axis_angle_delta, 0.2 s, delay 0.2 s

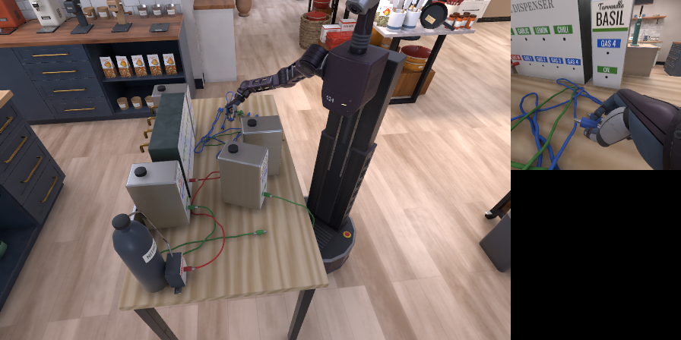R 179 -579 915, 45 47 -75, 75 -66 3, 4, tips 14 28 104, 15 51 105, 6 38 52, -8 35 47, -18 35 43. Base. Camera 1029 423 1830, -51 -49 -71, -69 72 0

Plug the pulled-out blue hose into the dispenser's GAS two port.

position: 0.0 0.1 0.9; rotation: 0.67 0.41 -0.62 3.2; gripper: 0.0; thumb: 0.2 1.5 -0.5; index: 0.1 -1.5 -0.6; middle: 0.0 0.0 0.0; ring: 0.0 0.0 0.0; little: 0.0 -0.1 0.0
base: 0.0 0.0 0.0
